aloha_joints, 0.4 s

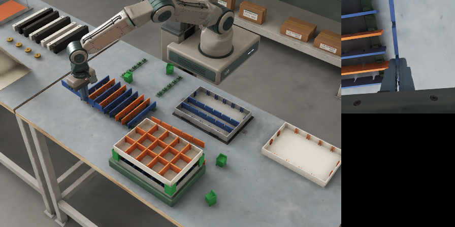R joints 97 55 -23 64 21 64 -118, -157 -620 74, -1 0 -100, -4 -100 0, 3. Torso joints 529. Base. Camera 1010 -1481 1345, -46 55 -70, 77 63 0
[1.699, 0.963, -0.408, 1.124, 0.364, 1.115, -2.065, 0.03, 0.529, 0.000, 0.000, 0.000]

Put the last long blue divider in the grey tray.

[1.542, 0.757, -0.422, 1.511, 0.355, 0.953, -2.038, 0.00, 0.530, 0.000, 0.000, 0.000]
